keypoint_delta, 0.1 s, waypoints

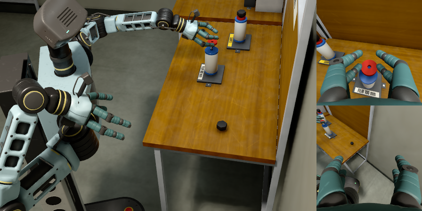R -168 708 733, 74 62 28, 43 -11 -90, 112, tips 19 -66 131, 19 66 131, -19 66 131, -19 -66 131. L 159 955 1428, 90 44 -6, -6 0 -100, 28, tips 19 22 131, 19 -22 131, -19 -25 131, -19 25 131. Base. Camera 1156, -5 68 73, 100 7 0

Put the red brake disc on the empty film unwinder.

L497513503499501495500501504t500500500i500500500m500525492r500473490 B500500500
